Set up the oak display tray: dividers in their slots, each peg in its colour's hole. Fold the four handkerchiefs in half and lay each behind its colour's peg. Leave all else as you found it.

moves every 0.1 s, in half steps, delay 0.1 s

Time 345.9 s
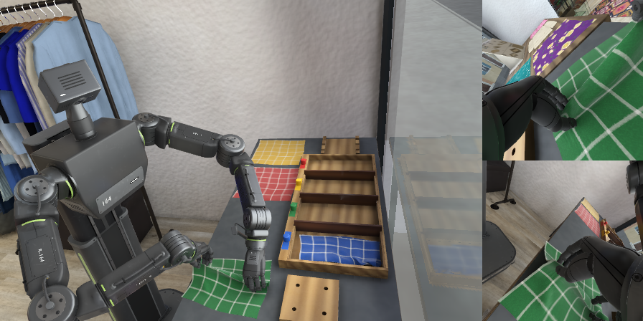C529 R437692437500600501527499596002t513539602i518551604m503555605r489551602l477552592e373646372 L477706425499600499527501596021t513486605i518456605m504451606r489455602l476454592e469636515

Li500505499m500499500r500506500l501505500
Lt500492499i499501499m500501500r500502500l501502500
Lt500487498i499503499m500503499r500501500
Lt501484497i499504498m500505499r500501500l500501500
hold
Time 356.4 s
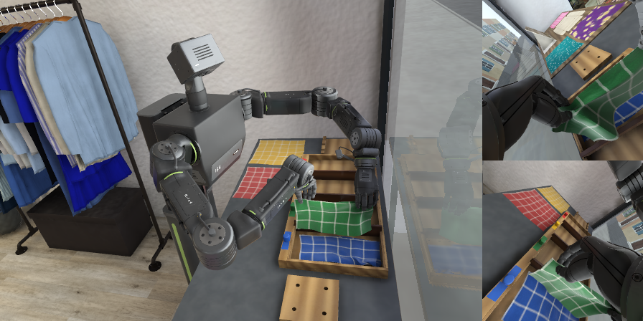C529 R523664466500600500527500596002t513539602i518551604m503555605r489551603l477552592e464631395 L565667454500600500527500596001t512473604i519462604m504457604r490462603l477460592e559616548

R502528518 L503528520
R502528521 L504528522
R504524525497498500500 L504524525497500500500
R506520529 L506518529
R507516535494500501500 L507514532494500501500
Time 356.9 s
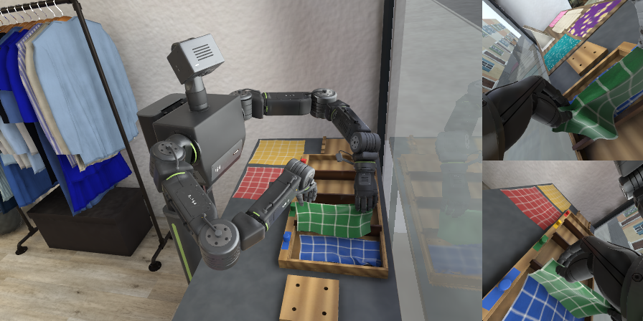C529 R524669470500600499527501596002t513539602i518551604m503555605r489551603l477552592e467634397 L566672458500600499527501596001t512473604i519462604m504457604r490462603l477460592e558619552

R507514537494500501500 L509514536494500501500
R508512540493500503500 L509512539493500503500
R510512541492500501500 L510512541493500503500
R510514541492500501500 L508512540493500503500
R510514541492500501500 L509512539492500501500
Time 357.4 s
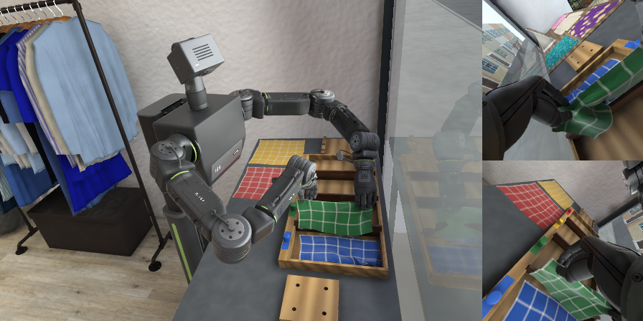C529 R526673478498600494527506596002t513539602i518551604m503555605r489551603l477552592e474635403 L569675465498600494527506596001t512473604i519462604m504457604r490462603l477460592e557622560

R509516539492500501500 L509516539492500501500e493512534
R509516539492500501500 L509516539492500501500e491510536
R507518537492500501500 L507518537493500503500e491510533
R507518537492500501500 L507518535493500503500
R506522536 L507518532493500503500
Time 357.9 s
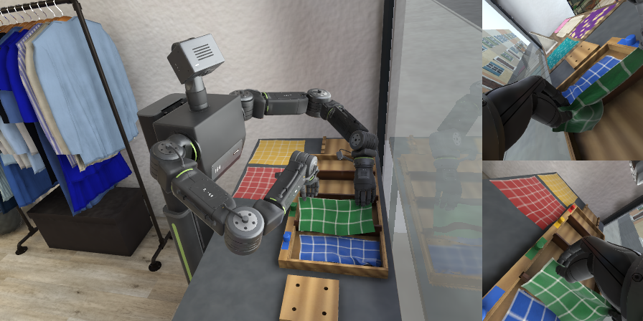C529 R528676485497599488526512596002t513539602i518551604m503555605r489551603l477552592e481636409 L571678473497599489527511596001t512473604i519462604m504457604r490462603l477460592e555624568

R507522535494500501500 L507520532492500501500
R507524532493500503500 L506522529492500501500
R505526531492500501500 L505524528493500503500
R505528528492500501500 L504524525493500503500
R504528525493500500500 L505526524493500503500
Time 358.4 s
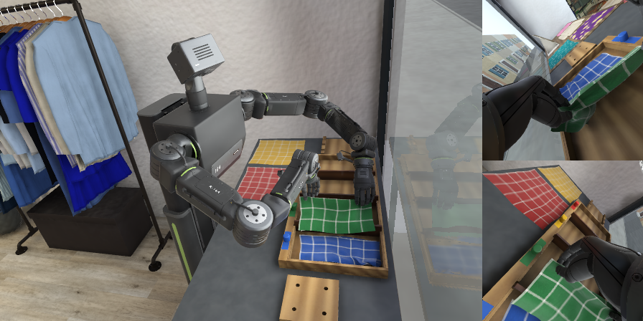C529 R530681492495598483526518595002t513539602i518551604m503555605r489551603l477552592e486637416 L572683479495599484527517595001t512473604i519462604m504457604r490462603l477460592e553627573

R502528524494500501500 L504526522493500503500
R504528522494500501500 L503526520493500503500
R502528521494500501500 L502526518494500501500
R503528520494500501500 L503524517494500501500
R503526517 L503524517
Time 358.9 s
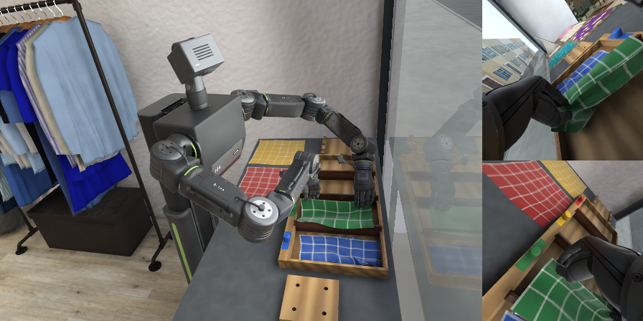C529 R531687496494598479526522594002t513539602i518551604m503555605r489551603l477552592e488639421 L573688483494598479526522594001t512473604i519462604m504457604r490462603l477460592e551631576

R503524517497500500500 L502522514497500500500
R501522516 L501520513497500500500
R501520513497500500500 L499520512
R501518513 L502518511
R500516510 L500516510498500499500
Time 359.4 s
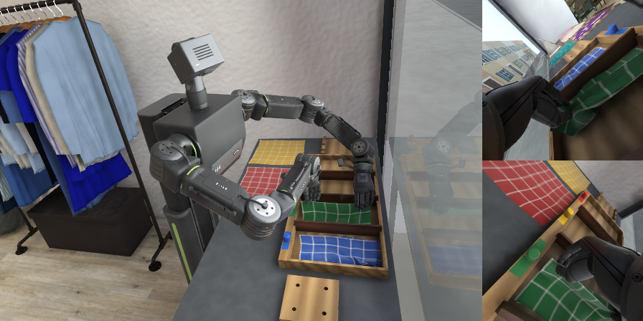C529 R532692499493597477526524594002t513539602i518551604m503555605r489551603l477552592e490641425 L574693485493597477526524594001t512473604i519462604m504457604r490462603l477460592e550634577

R500512507
hold
hold
L497500500500500500500
hold
hold
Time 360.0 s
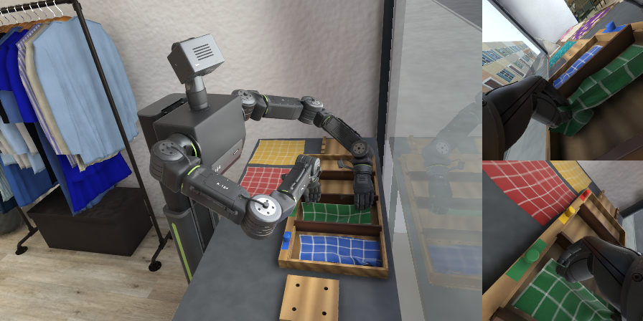C529 R532694500493597477526524594002t513539602i518551604m503555605r489551603l477552592e490642426 L574694486494597477526524593001t512473604i519462604m504457604r490462603l477460592e549634578

R497500500 L499500502
R498502503 L499502504
R500506507e505496506 L500506507
R500508510 L502508511
R500510510 L501510513
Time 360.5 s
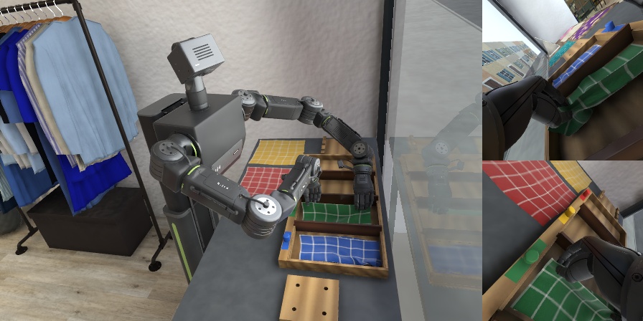C529 R533695501493597477526524594002t513539602i518551604m503555605r489551603l477552592e491642427 L575695487493597477526524593001t512473604i519462604m504457604r490462603l477460592e549635578

R499510512 L502510514
R499512512 L501512513
R499512512 L501512513
R500514510 L501514513
R500514510 L502514511
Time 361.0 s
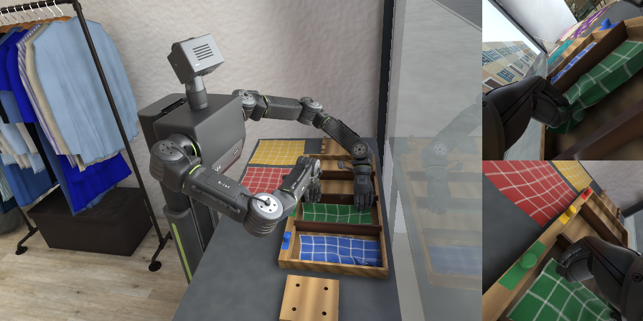C529 R533697503493597477526524594002t513539602i518551604m503555605r489551603l477552592e491643430 L575698490494597477526524593001t512473604i519462604m504457604r490462603l477460592e548636579

R501514508 L500514510e500504497
R500514507 L501514508e501502496
R500512507 L500512507
R498510506 L499510504
R498506506 L498506503
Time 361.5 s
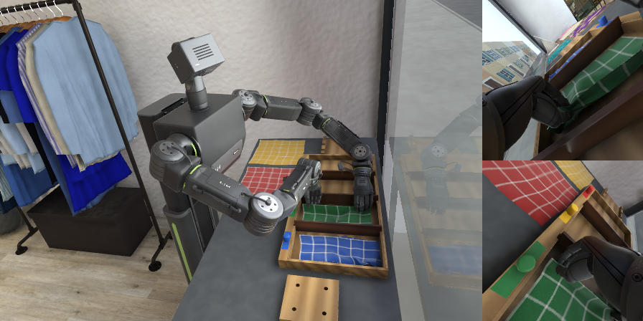C529 R534700505493597477526524594001t513539602i518551604m503554604r489551603l477552592e491644432 L576701492494597477526524593001t512473604i519462604m504457604r490462603l477460592e548637579

hold
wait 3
R499498502 L499496502
R499496502t500498501i499500500r500501500l500502500 Lt501496499i499499500m500497500r499495500l499496500
R499494502t499489502i500504501m500504501r500505500l500505500 L497494500t500502500i500489502m500490501r499489501l499488501
R499492502t499483502i500506501m500505501r500507500l500507500 L498492499t500506501i500483502m500487501r499483500l499484500
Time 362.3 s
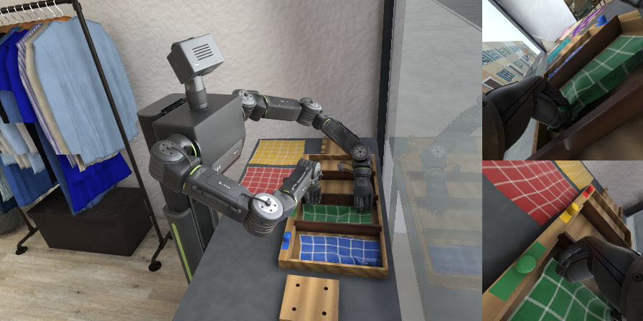C529 R534700505493597477526524594002t513538603i517551604m503552604r489551603l477553592e491644432 L576701492494597477526524593002t513472604i518460604m504455604r489459602l476458592e548637579

Rm500506501 L498492499t500507501i500486500m500489501r500488500l501484500
R498490503t500491501i500503500m500506501 L497492500i499490500r501493499l501491499
R498490503m500507501 L497492500r501495499
R498488503i500501500m500508501r500501500l500501500 L497490500r500497500
R498484506t500498500i500502500m500509501r500502500l500502500 L499488502t500502500i500498500m500499500r500497500l500498500
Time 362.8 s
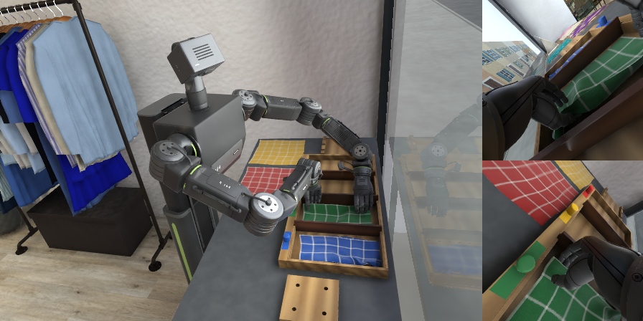C529 R534700505493597477526524593022t512521605i518557605m504554605r489558603l477559592e491644432 L576700492494597477526524593023t513479605i518443605m504442605r490443602l476441592e548636580

R500480507m500509501 L498484503r500498500
R500474510t500497500i500503500m499511501r500503500l500503500 L499478504t500503500i500497500m500497500r500497500l501497500
R499472512t500499500i500501500m499512501r500501500l500502500 L498474506t500502500i500498500m500498500
R499472509t500497500i500503500m499512500r500503500l500504500 L499472504t500504500i500496500m500496500r500496500l500496500
R499470504501500498500i500502500r500502500l500502500 L498470503503500500500t500502500i500498500m500498500r500498500l500498500
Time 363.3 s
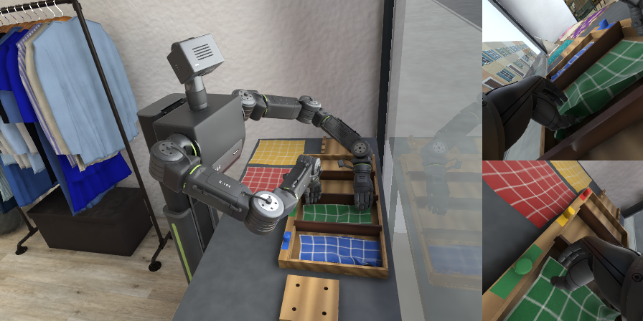C529 R534696506493597477526524594030t512519605i518560605m503561605r489561603l476563592e492642432 L576696493494597477526524593029t513482605i518440605m504440605r490439602l477438592e548634581

R497466500504500498500t500496500i500503500m500511500r500503500l500503500 L497468500506500499500t500503500i500497500m500497500r500497500l500497500
R497466498510500497500 L497466498510500497500
R495466494512500497500t501497500i500503500r500502500l501503500 L495464494512500497500t500503500i500497500m500497500r500497500l500497500
R494466491512500497500t501497500i500503500m501497500r500503500 L494464491512500497500
R494466488512500497500m501494500l500502500 L493464490512500497500t500503500i500498500m500498500r500498500l500498500
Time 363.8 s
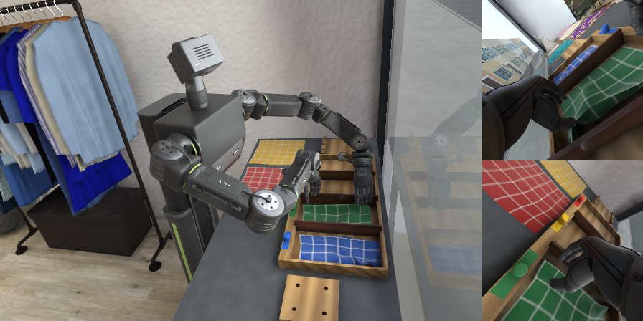C529 R534690506495598482526519595042t513514605i518564605m503573605r489565603l477567592e492641428 L576690493495598482526519595037t512485604i518435605m503435605r490435602l477433592e549630582

R494468488512500497500t500498500i500502500m500495500r500502500l500502500 L493466490512500497500i500498500m500498500r500498500l500498500
R494472488512500497500 L493468490512500497500t500502500e513472489
R494474488512500497500t500499500r500502500 L492472487512500497500t500502500i500498500m500498500r500498500l500498500
R491478489510500497500t500499500i500501500l500501500 L492474487510500497500
R493482490508500499500 L492478487510500497500
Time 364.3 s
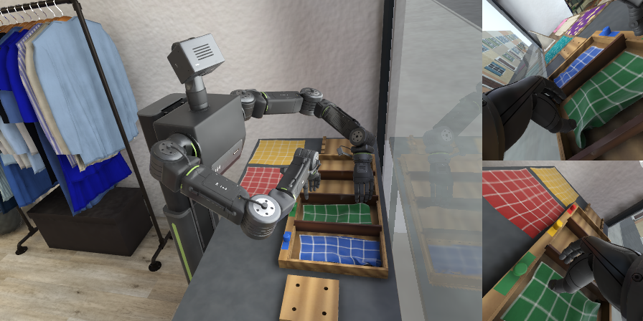C529 R533684504497599490527510596043t513512605i518567605m503567605r489568603l477569592e489641423 L575684491497599490527510596043t512489605i518433605m503433605r489432602l477431592e551625580

R493486493506500499500
L496490495
R497496498
hold
hold
